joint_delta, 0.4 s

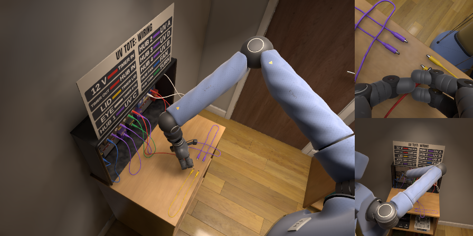R joints 102 19 -126 105 -72 19 28, 624 -126 52, -30 -22 -93, -77 62 11, 0, tips 0 -9 158, 15 5 159, -15 7 160. Torso joints 780. Base. Camera 311 341 1132, 41 -45 -79, -68 -73 7

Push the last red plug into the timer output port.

R508505506510496501515500t500502499i500499500m500498499 B500500500
